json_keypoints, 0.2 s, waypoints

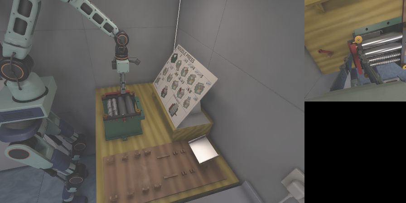R 474 4 179, -5 -2 -100, 0 -100 2, 23. Base. Camera 403 -780 700, 24 75 -62, 96 -28 4
{"arm": {"points": [479.7, 6.5, 299.1, 474.3, 25.9, 178.8, 474.1, -17.5, 179.6]}, "base": [0.0, 0.0, 0.000]}

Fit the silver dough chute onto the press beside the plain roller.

{"arm": {"points": [479.8, 6.5, 323.1, 474.3, 26.2, 202.8, 474.1, -17.8, 203.7]}, "base": [0.0, -0.1, 0.000]}
